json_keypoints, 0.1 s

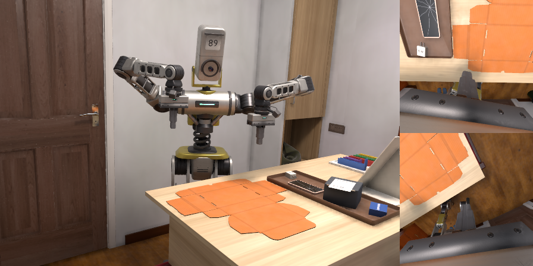R 435 -168 263, 0 0 -100, 18 -98 0, 0. L 382 205 191, 0 0 -100, 29 -96 0, 0. Base. Camera 1751 -172 507, -98 8 -20, 8 100 4
{"right": {"points": [435.1, -167.5, 382.8, 433.0, -158.0, 262.8, 436.6, -177.7, 262.9]}, "left": {"points": [382.5, 205.1, 310.9, 385.4, 195.3, 191.0, 379.6, 214.4, 190.9]}, "base": [0.0, 0.0, 0.000]}

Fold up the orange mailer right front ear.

{"right": {"points": [468.0, -166.9, 333.9, 465.1, -157.1, 213.9, 470.5, -176.4, 213.8]}, "left": {"points": [358.3, 201.3, 253.0, 362.3, 192.1, 133.0, 354.1, 210.3, 133.0]}, "base": [-0.2, 0.0, -0.001]}
